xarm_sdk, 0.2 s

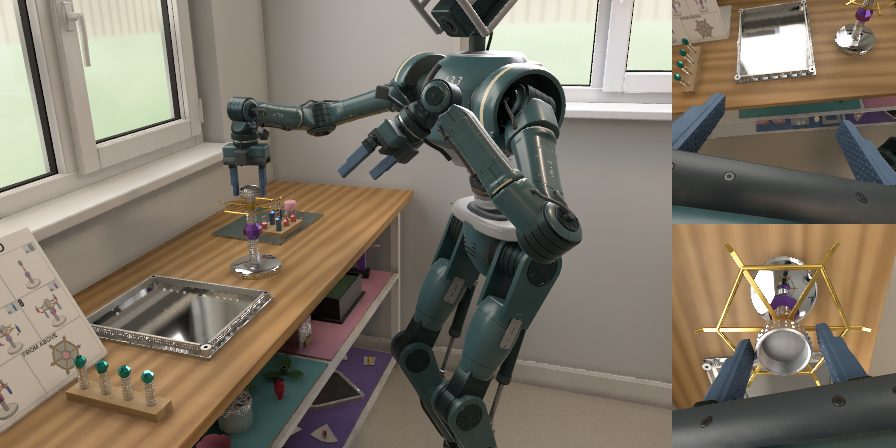R 536 -238 219, 0 1 -100, -86 51 0, 62. L 388 194 356, 59 -43 -68, -76 -60 -27, 110. Base. Camera 792 1293 660, -29 -90 -33, -95 31 -3
right.set_servo_cartesian([536.1, -237.7, 219.0, 179.9, 0.4, -120.4])
right.set_gripper_position(476)
left.set_servo_cartesian([387.8, 193.9, 355.7, -158.4, -42.8, -66.8])
left.set_gripper_position(850)
base.move(0.0, 0.0, 0.0)

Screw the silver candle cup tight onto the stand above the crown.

right.set_servo_cartesian([536.1, -237.7, 219.0, 179.9, 0.4, -113.9])
left.set_servo_cartesian([387.8, 193.9, 355.8, -158.4, -42.8, -66.8])
